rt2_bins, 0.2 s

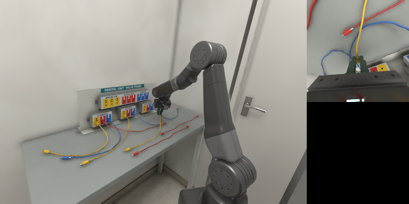R 640 111 911, 42 1 -91, -1 100 0, 11. Base. Camera -253 387 1298, 92 -23 -31, -22 -97 8

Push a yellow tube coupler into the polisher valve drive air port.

0 136 142 130 128 128 157 254 128 128 128
